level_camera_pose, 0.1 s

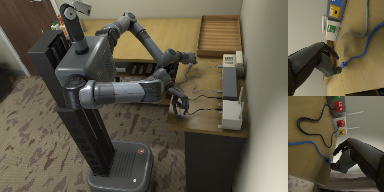R 62 963 837, -12 74 -66, 93 -15 -33, 15, tips 17 24 123, 25 68 125, 6 44 75, -13 40 67. L 176 963 1257, 19 75 64, -98 14 13, 14, tips 17 -25 123, 25 -68 125, 6 -43 75, -13 -40 66. Base. Camera 1002, -10 70 71, 99 14 0
R516741459488574434593485467015t500500500i500500500m500500500r500500500 L544741564519575564402514513014t500500500i500500500m500500500r500500500 B500500500

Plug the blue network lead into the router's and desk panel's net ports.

R516741459488574434593486467015t500500501m500500499 L544741565519575564402514512014i500501500
